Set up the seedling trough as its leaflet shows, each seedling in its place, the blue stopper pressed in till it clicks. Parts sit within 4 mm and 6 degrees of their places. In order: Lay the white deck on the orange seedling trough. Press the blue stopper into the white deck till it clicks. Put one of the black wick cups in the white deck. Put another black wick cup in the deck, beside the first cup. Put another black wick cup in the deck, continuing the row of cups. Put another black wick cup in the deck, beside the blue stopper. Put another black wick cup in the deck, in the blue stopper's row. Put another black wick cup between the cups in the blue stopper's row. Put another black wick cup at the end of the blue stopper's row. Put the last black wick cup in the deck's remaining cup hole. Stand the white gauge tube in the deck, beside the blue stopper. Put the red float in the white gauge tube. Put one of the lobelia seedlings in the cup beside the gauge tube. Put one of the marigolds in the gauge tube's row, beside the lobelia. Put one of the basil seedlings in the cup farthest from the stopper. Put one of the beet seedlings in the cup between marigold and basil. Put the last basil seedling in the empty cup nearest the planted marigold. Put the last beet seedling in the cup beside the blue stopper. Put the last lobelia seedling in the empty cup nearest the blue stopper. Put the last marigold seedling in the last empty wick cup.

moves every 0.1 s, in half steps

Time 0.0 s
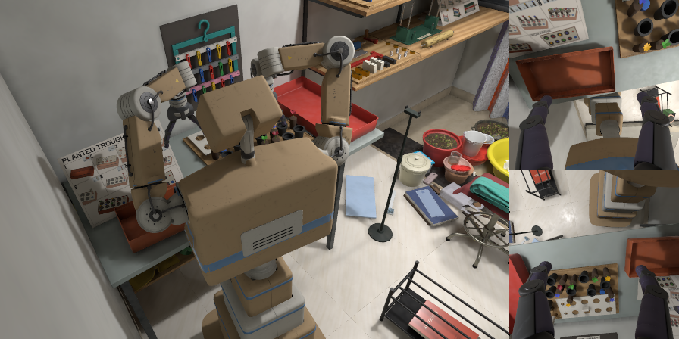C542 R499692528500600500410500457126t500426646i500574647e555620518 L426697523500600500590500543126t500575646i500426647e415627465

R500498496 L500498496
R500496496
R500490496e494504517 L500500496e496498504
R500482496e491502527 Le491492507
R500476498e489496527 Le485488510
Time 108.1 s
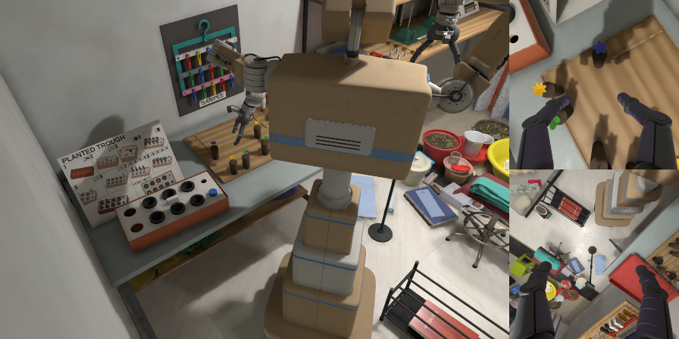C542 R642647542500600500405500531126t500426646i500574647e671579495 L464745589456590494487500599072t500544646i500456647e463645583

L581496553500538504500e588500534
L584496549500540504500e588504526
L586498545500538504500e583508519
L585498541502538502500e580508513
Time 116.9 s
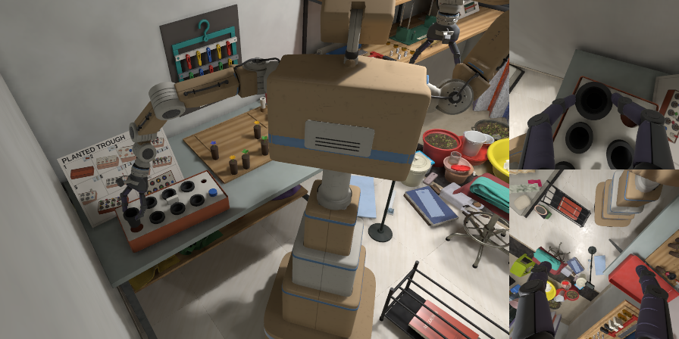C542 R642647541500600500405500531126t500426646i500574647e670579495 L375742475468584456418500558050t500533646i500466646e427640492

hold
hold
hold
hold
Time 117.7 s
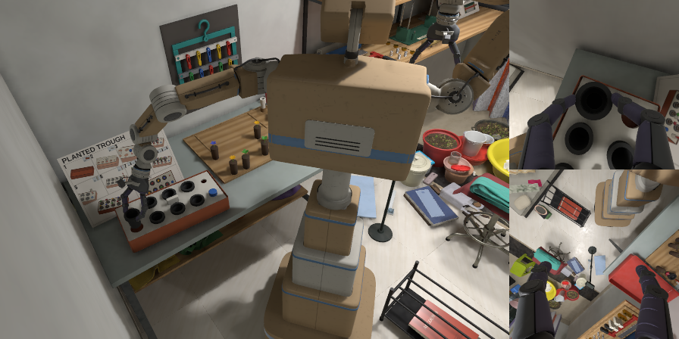C542 R642647541500600500405500531126t500426646i500574647e670579495 L376743475468584456418499557050t500533646i500466646e427641491

hold
L502512498
L502526496e502534502
L502538498e506550499
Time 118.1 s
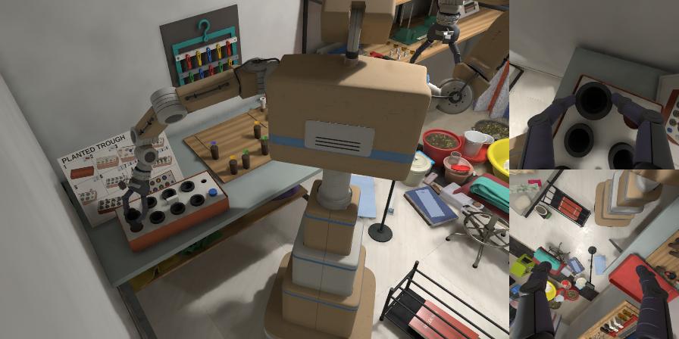C542 R642647541500600500405500531126t500426646i500574647e670579495 L376746475468584456418499557050t500533646i500466646e428644491

L502546498e512556497
L502546500e512558499
L502536498e512548501
L502524500e510534501
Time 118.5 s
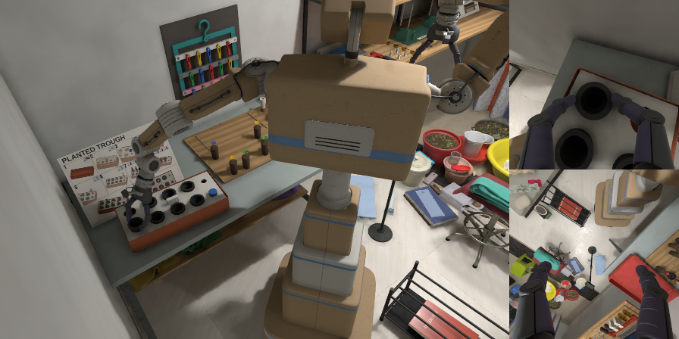C542 R642647541500600500405500531126t500426646i500574647e671579495 L376756475468584456418499557050t500533646i500466646e430655491

L504512498t500489498i500516497e506522499
L504506500t500496499i500505499e504514498
Lt500501500i500499500e504510498
Lt500503500i500497500
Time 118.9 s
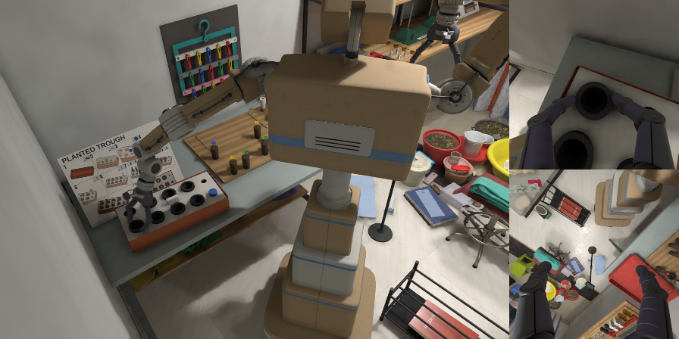C542 R642647541500600500405500531126t500426646i500574647e671579495 L376758475468584455418499557052t500534646i500466646e431658490

L502498498500500500500t500505500i500495500
Lt500507500i500492500
Lt500506500i500491500
Lt500503500i500492500
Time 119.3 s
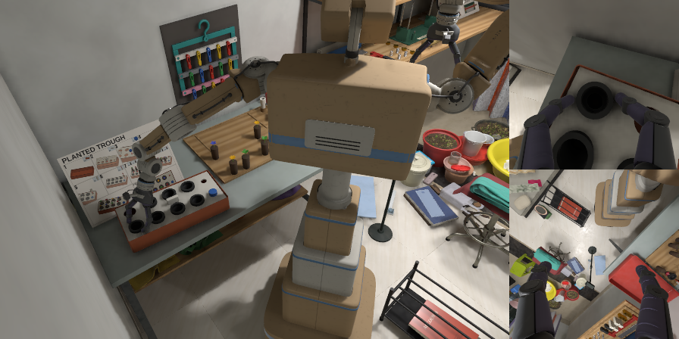C542 R642647541500600500405500531126t500426646i500574647e671579495 L376758475468584455418500557062t500541646i500461646e431658490

Li500493500
hold
L502498498i500497501
Li500499501
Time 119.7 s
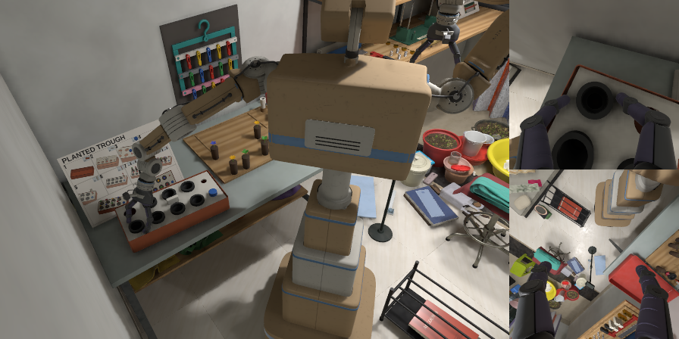C542 R642647541500600500405500531126t500426646i500574647e671579495 L376758475468584455418500557071t500542646i500455646e431658490

Li500500501
Li500501500
Li500501500
L500496498i500502500
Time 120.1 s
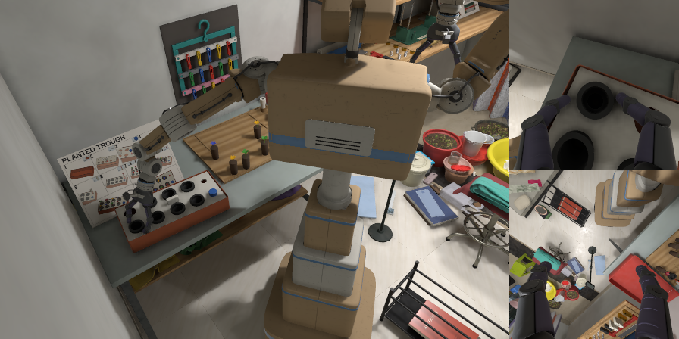C542 R642647541500600500405500531126t500426646i500574647e671579495 L376758475468584455418500557070t500542646i500455647e431658490

L500488498
L502472498i500503500
L502456500
L502452498500502498500
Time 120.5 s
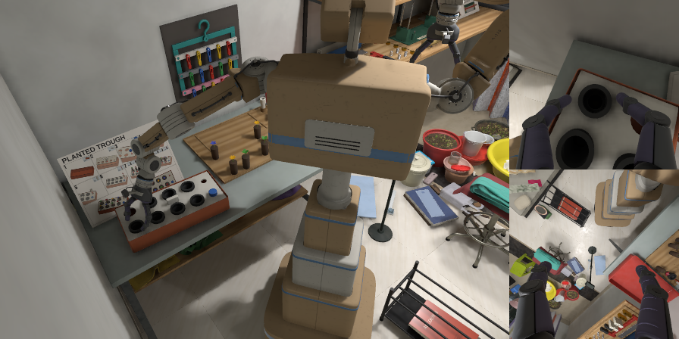C542 R642647541500600500405500531126t500426646i500574647e671579495 L376753475468584455418499557068t500542646i500458647e431654488

L502458498
L502468498
L500476500
L502482500
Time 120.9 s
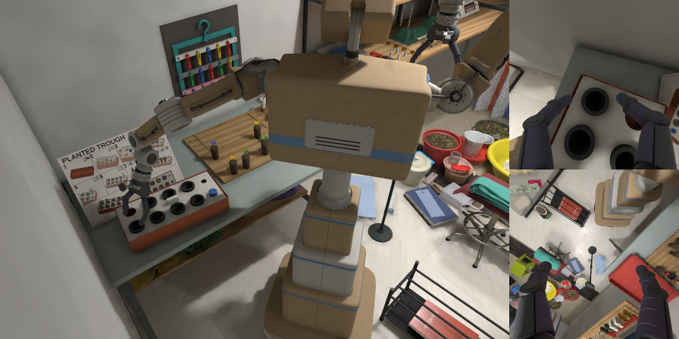C542 R642647541500600500405500531126t500426646i500574647e671579495 L376746475469584456419500558068t500542646i500458647e430648486

hold
hold
hold
R502500498
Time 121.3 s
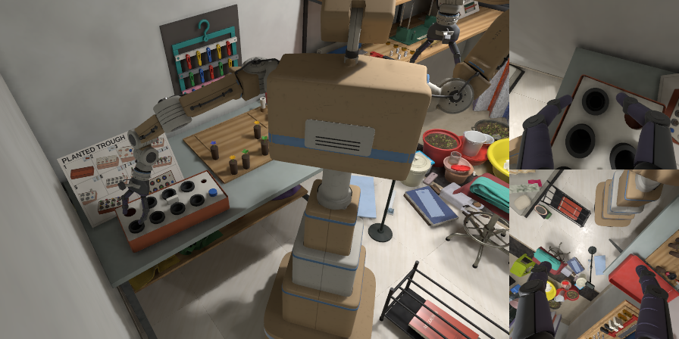C542 R642647541500600500405500531126t500426646i500574647e671579495 L376745475469584456419500558068t500542646i500458647e430647486

R502508498e500510502 L500496500e501504494
R502516500e500520502 Le501506492
R504524500e498528502 L502496498e501506492
R504528498e498532500 Le501506492
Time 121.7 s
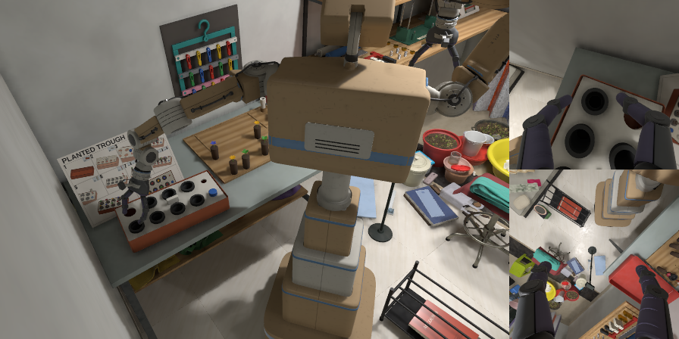C542 R642651541500600500405500531126t500426646i500574647e671583495 L376745475468584456419500558068t500542646i500458647e431648485

R502534498e498536500 Le501508492
R502536498e498536500 Le501510492
R502532498e500534500 Le501510494
R502530498e500532500 Le502508496
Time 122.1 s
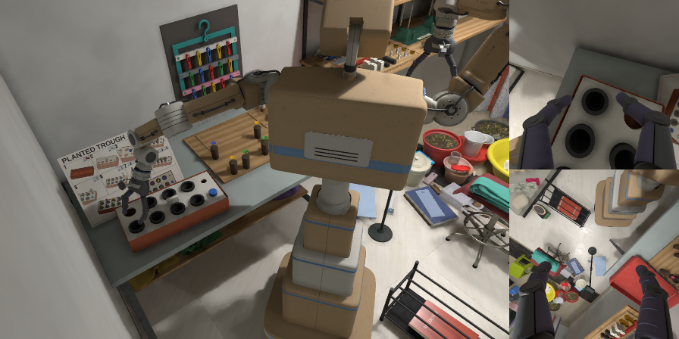C542 R642658541500600500405500531126t500426646i500574647e671591495 L376745475468584456419500558067t500542646i500458647e431650483

R502524500e500526500 Le502508496
R502516500e500516500 L502498498
Re500506500
hold
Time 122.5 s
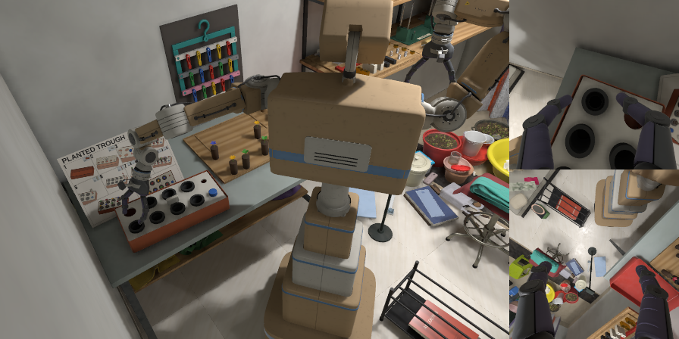C542 R642662541500600500405500531126t500426646i500574647e671594495 L376745475469584456419500558067t500542646i500458647e431651482

hold
B499501496
B494504482
B489508466
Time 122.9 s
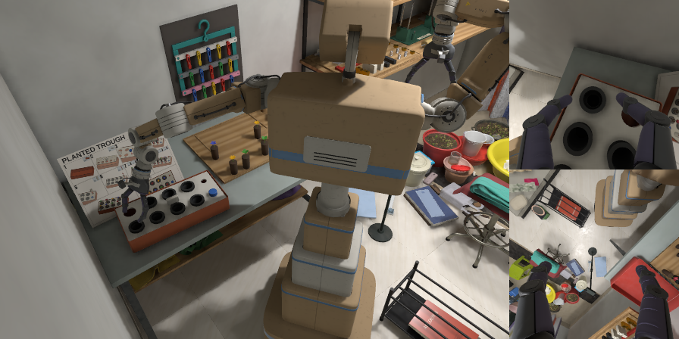C542 R643662539500600500406500533126t500426646i500574647e670594492 L375745478467584456420500560067t500542646i500458647e430651485

B485511456
B486511457
B490508468
R506500501 L504496502
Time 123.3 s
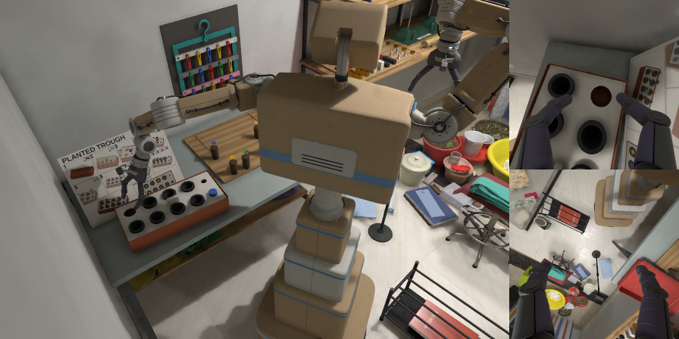C542 R640662525500600500410500544126t500426646i500574647e663594476 L368746496463584460427500569067t500542646i500458647e424651496

hold
hold
hold
hold
